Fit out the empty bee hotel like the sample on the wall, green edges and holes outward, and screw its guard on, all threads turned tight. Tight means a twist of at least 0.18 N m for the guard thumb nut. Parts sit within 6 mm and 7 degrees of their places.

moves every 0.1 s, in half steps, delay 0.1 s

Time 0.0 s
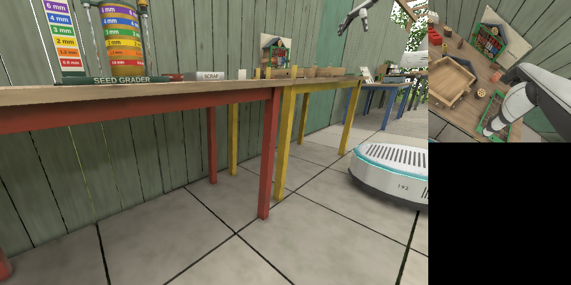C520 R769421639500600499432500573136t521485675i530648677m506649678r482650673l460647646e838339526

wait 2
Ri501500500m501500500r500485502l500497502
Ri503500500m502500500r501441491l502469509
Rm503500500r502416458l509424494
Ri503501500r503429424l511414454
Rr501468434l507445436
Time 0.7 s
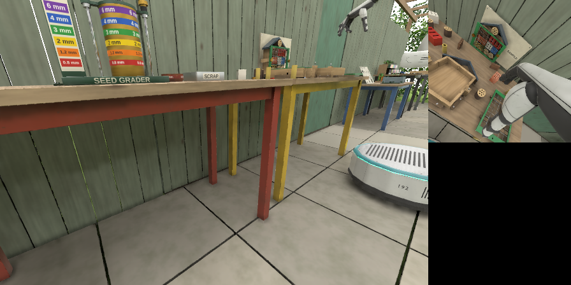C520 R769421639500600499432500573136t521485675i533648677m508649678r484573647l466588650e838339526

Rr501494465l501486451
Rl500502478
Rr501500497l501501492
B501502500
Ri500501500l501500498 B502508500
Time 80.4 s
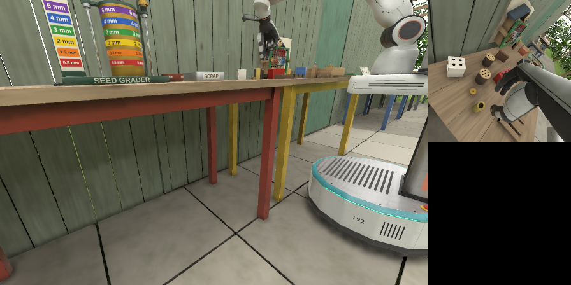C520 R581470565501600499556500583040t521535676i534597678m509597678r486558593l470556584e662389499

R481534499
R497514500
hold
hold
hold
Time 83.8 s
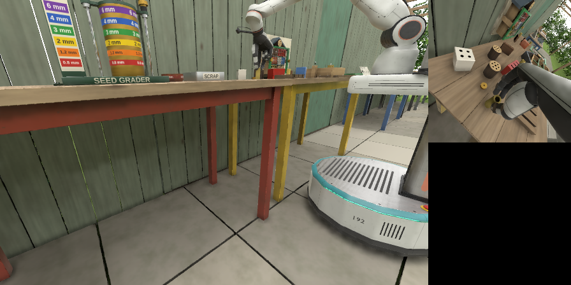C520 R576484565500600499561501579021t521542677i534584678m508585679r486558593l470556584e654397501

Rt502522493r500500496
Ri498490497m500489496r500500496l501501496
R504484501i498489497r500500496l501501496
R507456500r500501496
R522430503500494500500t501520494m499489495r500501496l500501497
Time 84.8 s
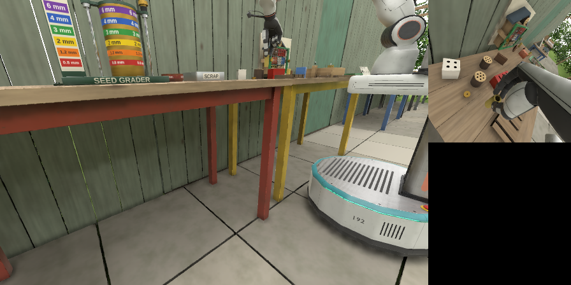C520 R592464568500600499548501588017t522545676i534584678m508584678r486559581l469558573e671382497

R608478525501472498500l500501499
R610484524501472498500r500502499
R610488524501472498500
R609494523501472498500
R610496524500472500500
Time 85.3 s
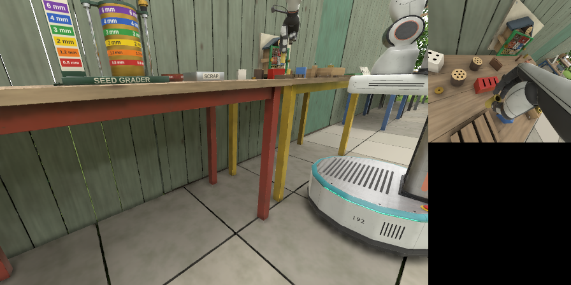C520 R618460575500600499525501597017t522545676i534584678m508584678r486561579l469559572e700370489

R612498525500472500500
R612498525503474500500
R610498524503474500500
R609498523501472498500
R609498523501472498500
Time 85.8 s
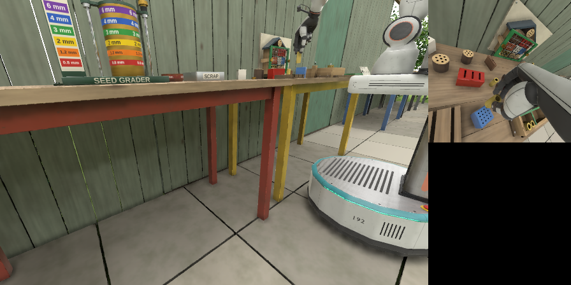C520 R651460582499600499496501600017t522546676i534584678m508584678r486561579l469559572e720368474

R600498522501476498500
R591498520501478498500
R583500517501478498500
R583500517501480498500
R581500518501482498500
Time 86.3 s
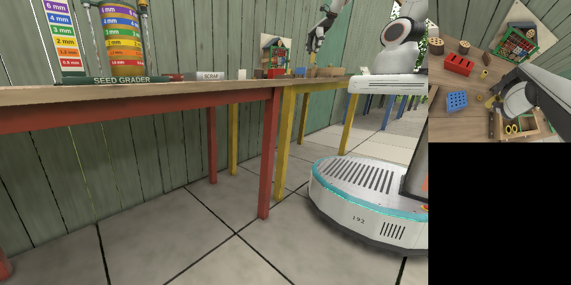C520 R676460587499600499473500596017t522545676i534584678m508584678r486561579l469559572e722369463

R578500518500480497500
R582500519500478497500
R585500518501478498500
R589502519501476498500
R595504521500474497500
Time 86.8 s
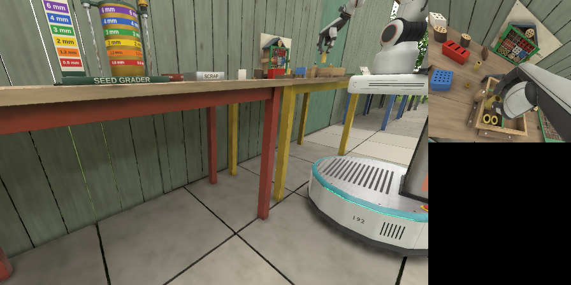C520 R698460592498600500455499589017t522546676i534584678m508584678r486561579l469559572e716369465

R593506521498476499500
R572510516498480499500
R547512509500488497500
R520508502500494497500
hold
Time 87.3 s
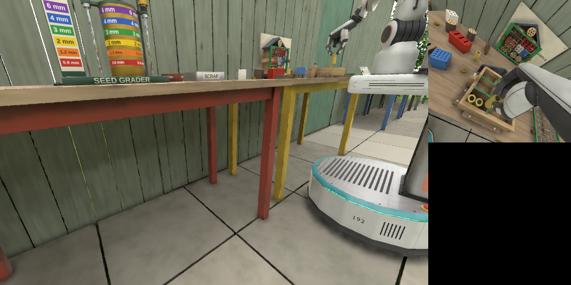C520 R717462597498600500440499580017t522546676i534584678m508584678r486561579l469559572e716368478

hold
hold
R500498500
R500500500
R500504500500500503500
R498508499501500506500
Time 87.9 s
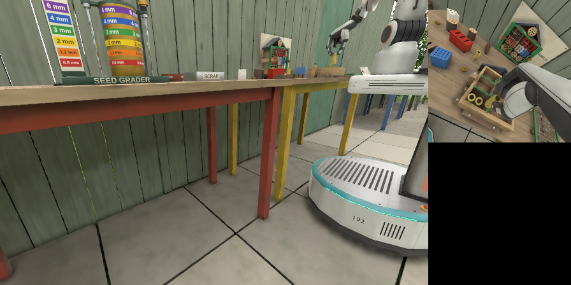C520 R717462597499600500440500580017t522546676i534584678m508584678r486561579l469559572e716368478

R498512499
R500516497
R498518496502500501500
R495518494
R495518497
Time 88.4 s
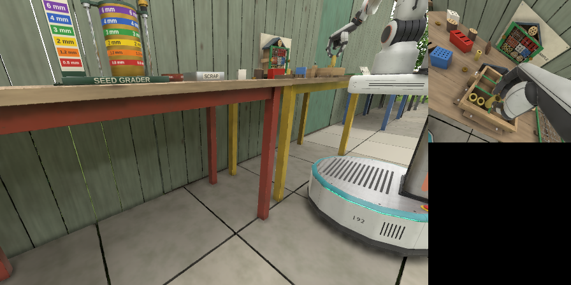C520 R716466597496600501440497580017t522546676i534584678m508584678r486561579l469559572e716368480

R497518498
R500512500
hold
hold
hold
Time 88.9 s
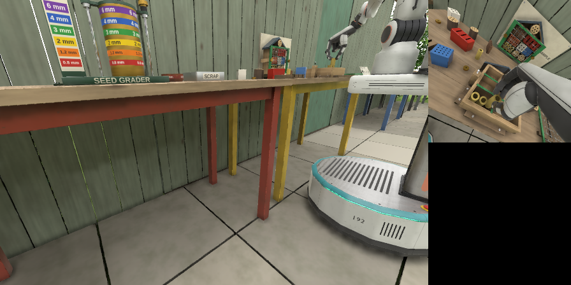C520 R716469596496600501440497580017t522546676i534584678m508584678r486561579l469559572e717368480

Rt501527491i497485495m500487495
hold
R497500498
hold
hold
hold
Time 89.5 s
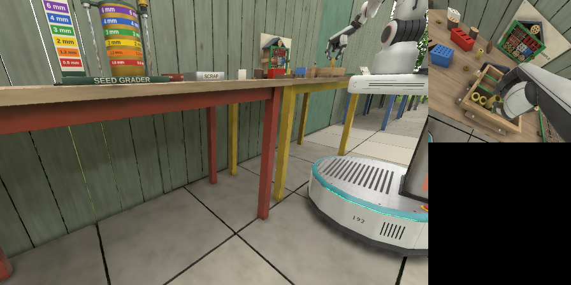C520 R715469596496600501440497580017t521545676i534584678m509584678r486561579l469559572e717368480

R504518498
R508538496
R507548493
R506544495
R502534497
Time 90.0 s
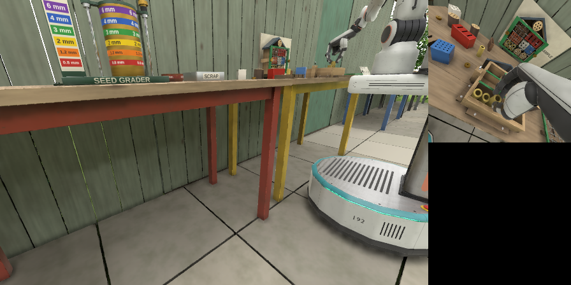C520 R717476595496600501440497580017t521545676i534584678m509584678r486561579l469559572e717368483

R501520498t503527490m499486493
R500510497
hold
hold
hold
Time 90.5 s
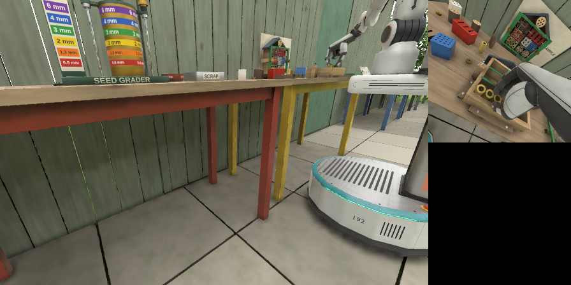C520 R717481595496600501440497580017t521545676i534583678m509584678r486561579l469559572e718368485

R500500500t502514496i498493497m500493497
R500498500t500500501i500499500m500499500
Rt500499500i500501500m500501500
R500494500t500499500i500502500m500502500
R500476500t500499499i500502500m500502500
R496454499t500498500i500503500m500503500
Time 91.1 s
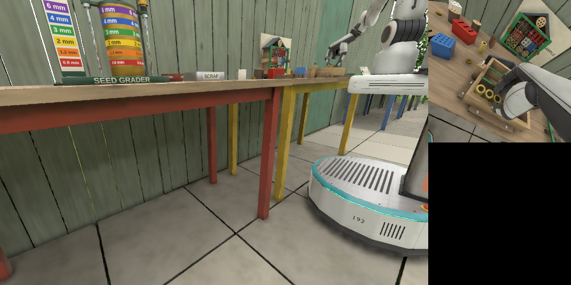C520 R717481595496600501440497580022t521543676i534585678m509586678r486561579l469559572e718368485

R475440507498496499500t500492500i500511500m500511500r500498505l501498504
R450436516498494499500t500491501i500511500l500498504
R424450525498492499500t500495500r500496506l501497508
R408466530500490500500r500498507l500499505
R398478533500490500500i499501500r500499506l501500505
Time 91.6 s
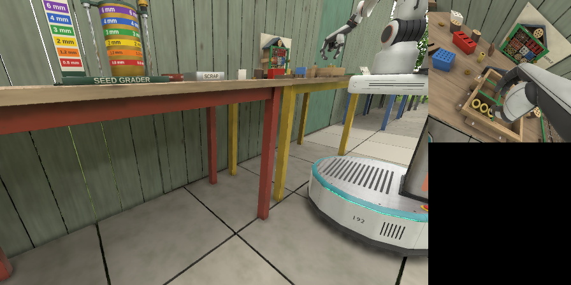C520 R707467598497600500437498577041t521534677i534597678m509597678r486558585l469557577e717368481

R396486532500490500500r500500506l501500502
R394494533502488501500r500500503l501500502
R393498534502488501500r500500503l500500502
R396502532502488501500l500500502
R402506531503490502500l500499502
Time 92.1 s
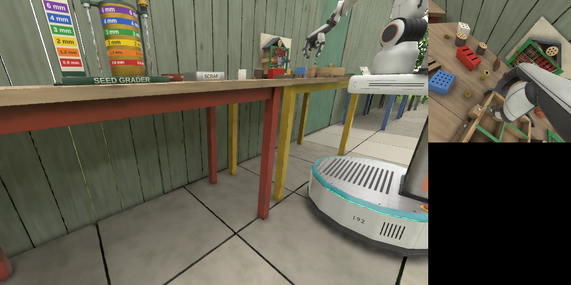C520 R682464606499600499429500571041t521535676i533598678m509597678r486557592l470556582e715369491

R403512530503490502500
R409518529500490503500l501499501
R417528527500492503500
R427540524503492502500
R451546514503494502500
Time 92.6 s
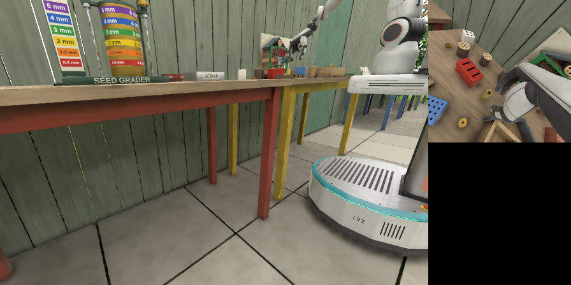C520 R654468616500600498422501563041t521535676i533598678m509598678r486557594l470555585e709372505

R473548508
R490530503
R500510500
hold
hold
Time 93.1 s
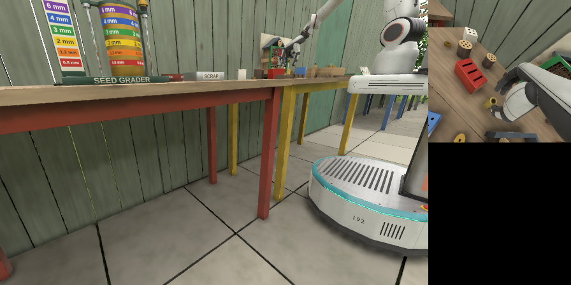C520 R646477618499600499421500561041t521535676i533598678m509598678r486557594l470555585e706375511

hold
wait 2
R504498498
hold
R501498498
hold
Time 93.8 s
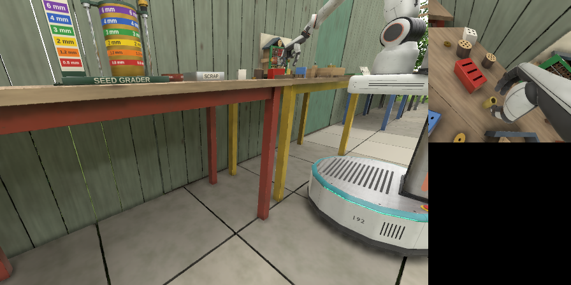C520 R647477618499600499421500561041t521535676i533598678m509598678r486557594l470555585e706374511

hold
R501514498
R498528499
R498534499
R501526498
R501514498500500500500
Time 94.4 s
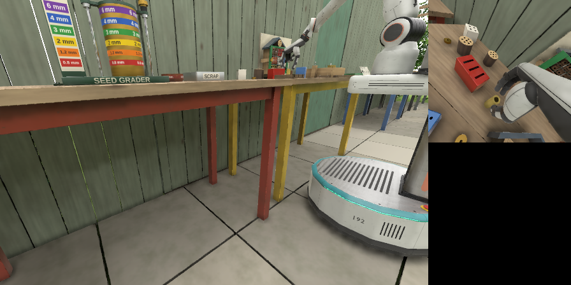C520 R646483618499600499421500561041t521535676i533598678m509598678r486557594l470555585e705375513

hold
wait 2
Rt500504501i500495500m500494500
hold
Rt500504500i500495500m500494500
Rt500506500i500495500m500494500
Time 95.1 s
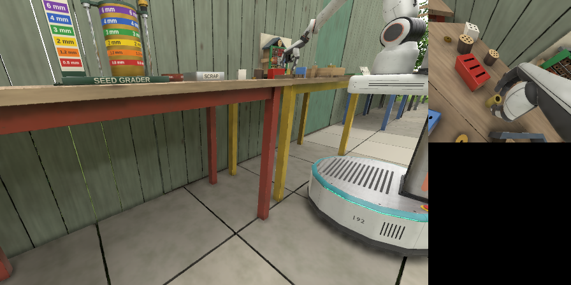C520 R646484618499600499421500561037t521537677i533596678m509595678r486557594l470555585e705376514

Rt500506500i500495500m500494500
Rt500505500i500494500m500494500
Rt500506500i500494500m500494500
Rt500500499i500494500m500499500
Rt500503499i500499500m500498499
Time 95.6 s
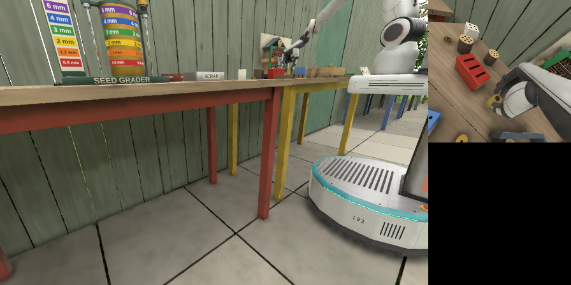C520 R646484618499600499421500561022t521543677i533587678m509586679r486557594l470555585e705376514

Rt501514496i499495498m500493497r500500498l500501498
Rt502525493i498491496m499489495r500500496l501500496
Rm499489495r500500496l501501496
R504486498i498490497m499488495r500500496l501501496
R507462497500498500500r500500496l501501496
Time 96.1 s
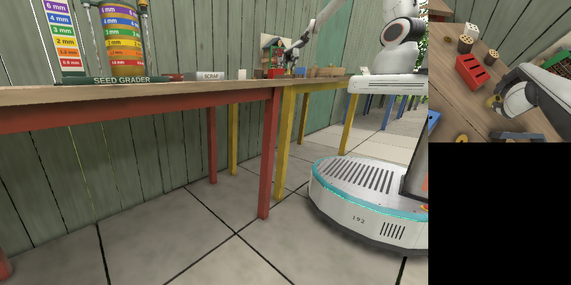C520 R646484618499600499421500561018t521545677i533585678m509585678r486557591l470556582e705376514

R519436494500492500500r500500496
R541424487500486500500t503523493i499489496r500501496l500501497
R564430482500480500500t503525492i498488496m500487494r500501496l500500497
R584442478498472499500t503527491i498487496m500486494r499501496l500501497
R593460475498468499500t504530489i497486495m499485493r499501496l500501497
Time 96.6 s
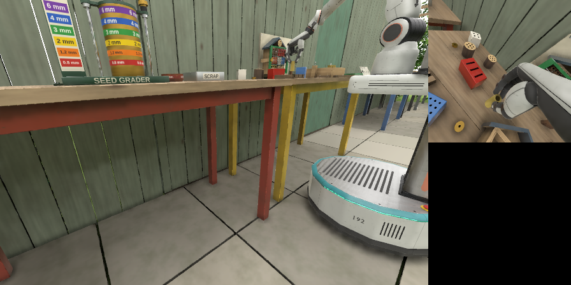C520 R654469616499600500415499553018t521545677i534585678m509584678r487557584l470557576e709373507

R600470473498466499500
R601480471497464498500r500502498l500501498
R603486472497464498500l500501499
R603494472496464499500
R604496471496464499500r499502499
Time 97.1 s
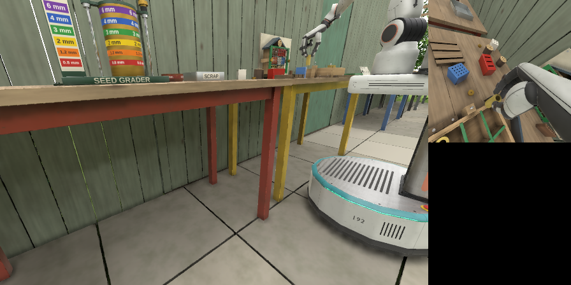C520 R680461609499600501403499524017t521546676i533585678m508584678r486559580l469559573e716372505

R603500472495466497500
R597500473495466497500
R582502477497470498500
R564502482497478498500
R541500487495486497500
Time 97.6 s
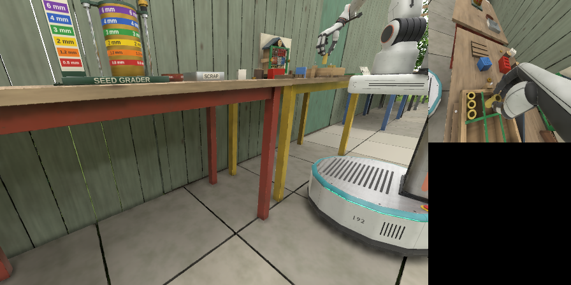C520 R705461602498600502400498493017t521546676i533585678m508584678r485561580l469559572e722374510

R518500495
hold
hold
R500500497
R500504497499500502500
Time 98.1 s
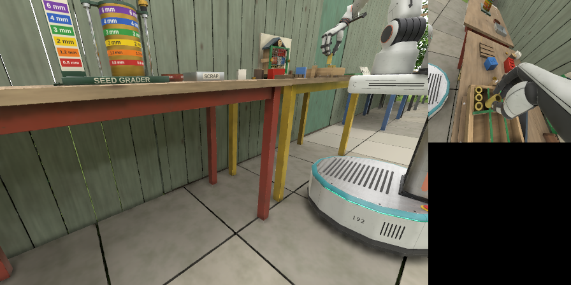C520 R711461601499600500401499487017t521546676i533585678m508584678r485561580l469559572e723375512

R501510498497500505500
R502516501495498504500
R500518500
R500516497499500502500
R502516494
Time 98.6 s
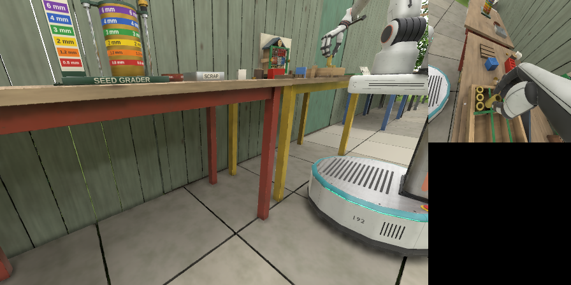C520 R711464601497600497401497486017t521546676i533585678m508584678r485561580l469559572e724376515

R505518493
R502520497
R501514498
R500506497
hold
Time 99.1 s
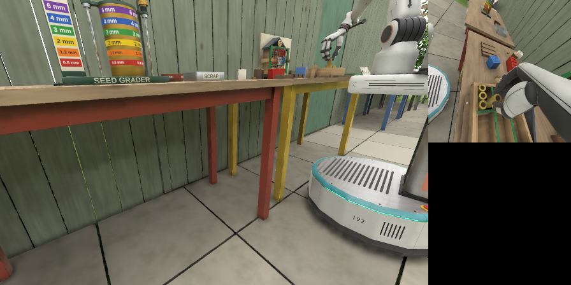C520 R711469600497600497401496487017t521546676i533585678m508584678r485561580l469559572e724376516

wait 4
R498498499
hold
hold
Rt503529490i498484494
hold
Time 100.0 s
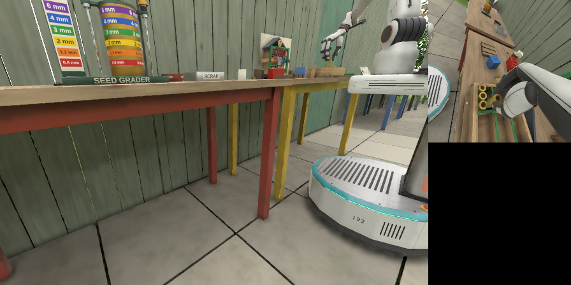C520 R711469600497600497401496486017t521546676i533585678m508584678r485561580l469559572e724376516

R500502500
R502518501t503526491i497487495m500486494
R505536503503502500500t502520494i497489496m500489495r500501499
R507544505
R505540503t503522493m499488495
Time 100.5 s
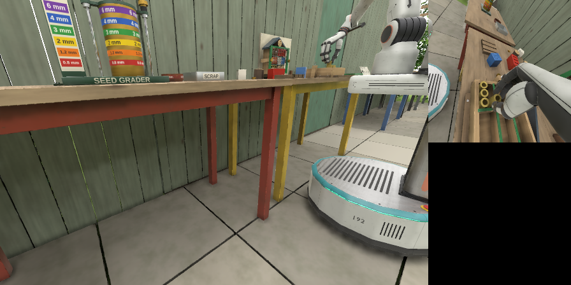C520 R712475601497600498401497487018t521546677i534585678m509584678r486561579l469559572e725377517

R502532501t503524493i498488496
R500520500t503525492i498487496m499487495
R498508499t503528491i498486495m499486494
R500502497
Rm500486493
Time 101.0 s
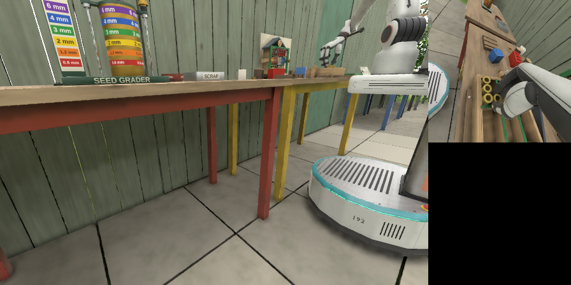C520 R712481602497600498401497487017t521546677i534585678m508584678r486561579l469559572e726378520

Rt504529490i497485495m500485493
Rt503522493i497489496m500489495
Rt501508498i499496499m499496499
Rt500499500i500501500m499500500
Rt500499500m499501500
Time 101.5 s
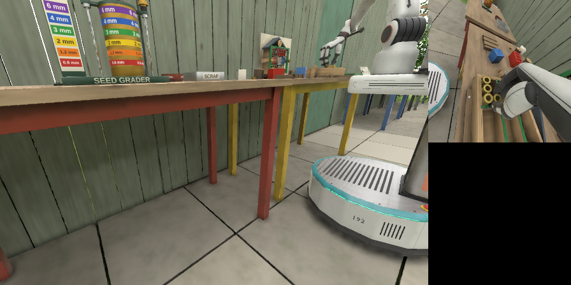C520 R712481602497600498401497487019t521545677i534585678m508585679r486561579l469559572e725378520

Rt500498500i500502500m500502500
Rt500498500i500502500m500502500
Rt500494500i500505500m500507500r500499502l500499502
Rt500492500i500507500m501509499l500500504
Rt501492500i500505500m501506499r500497508l501497507
Rt501498500r500498505l501498504
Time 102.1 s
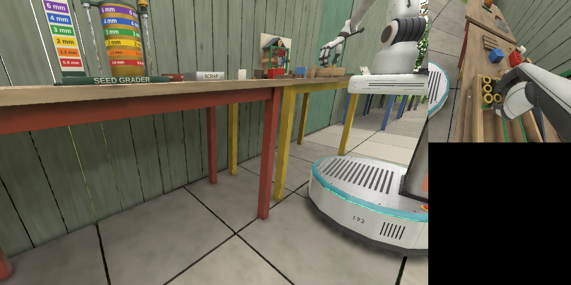C520 R712481602497600498401497487031t521540677i534592678m508592678r486560581l468559574e725378520

R498496499t501502500r500496506l501498507
R498486499t500503500m500499500r500497505l501499506
R500474500l501498504
R501470498r500500503l501500502
R500474497r500501502
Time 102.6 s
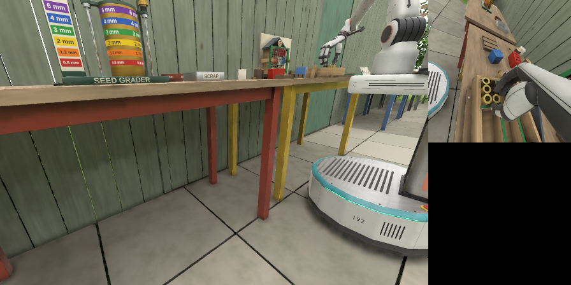C520 R712479602497600498401497487034t521539676i534594678m509594678r486555590l469555584e725378519

R500484497r500501502
Rr500501502
hold
Rr500501501
R496496499t500497500i499503500m500503500
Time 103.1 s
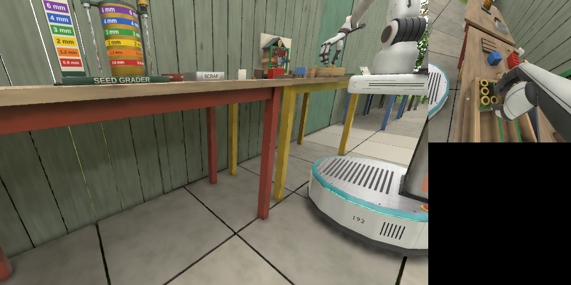C520 R712475602497600498401497487033t521539676i534594678m509594678r486557593l470556584e725377518

R480480498500504500500t500491500i499508500m500509500
R458466497500512500500t500486500i500513500m500514500
R429464496501520498500t500485500i500515500m500515500
R407472496501524498500
R397480493503526500500
